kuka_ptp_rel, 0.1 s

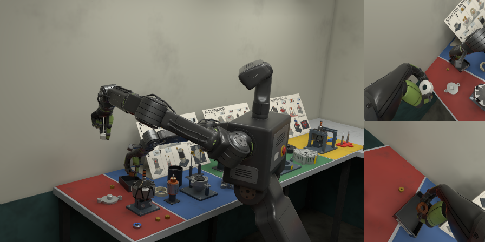R joints 72 9 -81 69 -145 80 -102, 620 -26 74, 0 -1 -100, 96 -28 1, 27, tips 15 26 124, 24 68 125, 6 69 125, -10 43 56, -22 42 51. L joints -55 141 59 76 123 -53 -9, 599 209 321, -1 0 -100, -81 59 1, 32, tips 16 -23 124, 23 -69 125, 7 -71 125, -10 -43 56, -22 -42 51. Torso joints 440. Base. Camera -454 1569 854, 45 -86 -26, -88 -47 6

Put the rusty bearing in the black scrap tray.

R: PTP_REL {A1 0.01, A2 -0.25, A3 -0.98, A4 -0.95, A5 0.26, A6 -0.90, A7 0.55}
R: GRIP(12.2)
L: GRIP(17.5)
